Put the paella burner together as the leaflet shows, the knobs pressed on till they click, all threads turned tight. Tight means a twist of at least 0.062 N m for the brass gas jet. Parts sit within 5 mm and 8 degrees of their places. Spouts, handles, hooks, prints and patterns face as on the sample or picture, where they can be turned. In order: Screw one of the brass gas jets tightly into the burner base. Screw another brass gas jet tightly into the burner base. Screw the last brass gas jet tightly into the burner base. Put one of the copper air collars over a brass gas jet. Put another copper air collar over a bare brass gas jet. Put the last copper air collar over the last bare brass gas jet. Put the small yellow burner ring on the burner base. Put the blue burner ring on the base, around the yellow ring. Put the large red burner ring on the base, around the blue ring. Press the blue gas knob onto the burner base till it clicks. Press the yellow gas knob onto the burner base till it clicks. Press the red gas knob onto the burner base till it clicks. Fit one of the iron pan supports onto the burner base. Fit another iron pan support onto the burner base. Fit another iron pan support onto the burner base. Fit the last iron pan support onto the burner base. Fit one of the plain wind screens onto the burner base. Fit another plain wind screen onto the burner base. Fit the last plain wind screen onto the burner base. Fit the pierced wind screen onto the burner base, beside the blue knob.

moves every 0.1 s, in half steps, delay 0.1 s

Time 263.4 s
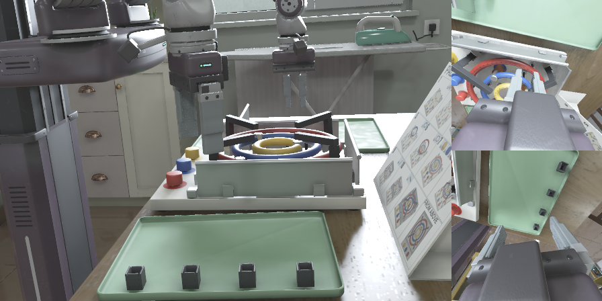C516 R480546425499600501539501408094e466422438 L527559545500600500599500484023e494440555

L443510590
L441510591
L441510591
L441510591
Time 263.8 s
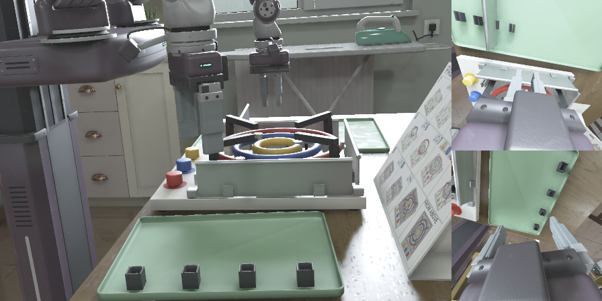C516 R480546425499600501539501408094e466422438 L515561563500600499599500484023e491438567

L441510591
L444512588
L447516584503502501500
L458520567
